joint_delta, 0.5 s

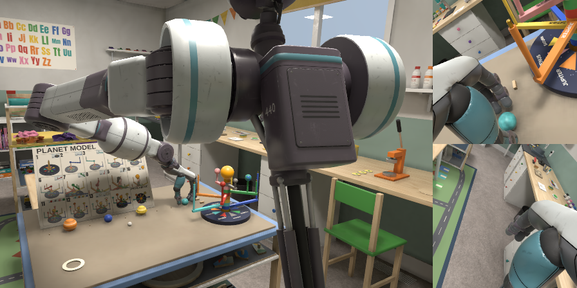R joints 98 54 -62 82 -117 70 -155, 884 -410 351, 0 0 -100, 100 0 0, 119, tips 21 -14 152, 30 130 154, 6 130 155. L joints 101 42 -109 98 77 -29 1, 691 63 37, -1 0 -100, -50 87 1, 39, tips 21 -28 153, 34 -88 154, 9 -88 155. Torso joints 485. Camera -546 316 536, 94 -29 -20, -29 -96 3

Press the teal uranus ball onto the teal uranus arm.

Rt500500500i500500500m500500500 L500500500500499500501483t500490500i500507500m500511500
